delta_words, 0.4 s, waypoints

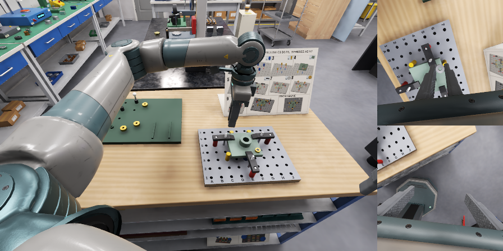R 428 345 126, 0 100 0, 86 0 -51, 128. L 157 438 459, 0 100 0, 13 0 99, 22. Base. Head 31 45. Camera 569, 0 71 71, 100 0 0

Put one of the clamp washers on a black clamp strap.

R right 0 L right 109 down 12 near 17 ccw 8 close 22 B500500500
